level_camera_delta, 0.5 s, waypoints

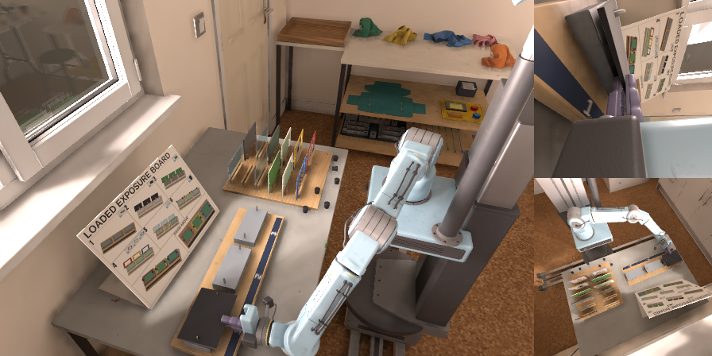R -116 876 450, -95 8 29, -8 -100 2, 4. Base. Camera 1665, -1 65 76, 100 1 0

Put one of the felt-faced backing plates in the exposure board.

R500506500499499500496 B500500500
